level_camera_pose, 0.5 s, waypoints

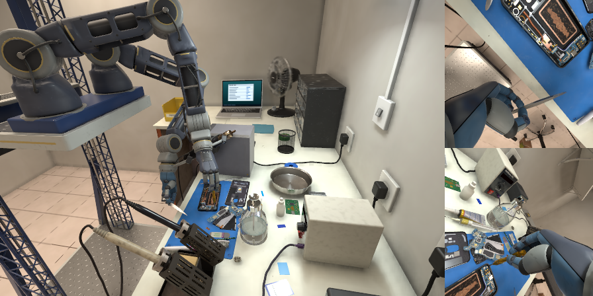R -56 416 555, -2 99 -13, 28 -12 -95, 0, tips 17 34 103, 21 47 105, 5 44 105, -9 32 50. L -218 492 569, -5 32 -95, 4 -95 -32, 0, tips 15 -31 90, 17 -43 92, 6 -37 58, -8 -34 51. Camera 516, -3 45 89, 100 6 0
R486604389498599487528488405000t500500500i500500500m500500500r500500500 L446623392495532405504405468000t500500500i500500500m500500500r500500500

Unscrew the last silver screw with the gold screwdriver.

Rt497510496i498492497m500494497 Lt500498499i500502499m500500501
